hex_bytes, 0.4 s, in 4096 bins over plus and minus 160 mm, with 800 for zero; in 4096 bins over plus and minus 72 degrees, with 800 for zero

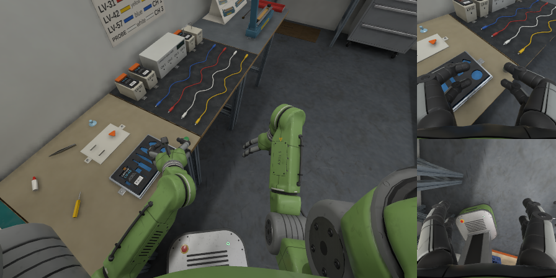R 225 663 355, -3 100 9, 99 4 -15, 126, tips 18 -74 147, 18 74 147, -18 74 147, -18 -74 147. L -140 561 329, -25 54 80, 96 1 30, 56, tips 18 37 139, 18 -35 136, -18 -36 142, -18 36 142. Base. Camera 660, 0 84 54, 100 0 0

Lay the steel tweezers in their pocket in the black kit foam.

8008008008008008000008008008008008008008008008008008008008E23E59939787F970FB998007C17D48008627F88008B97D08007477D0800800800
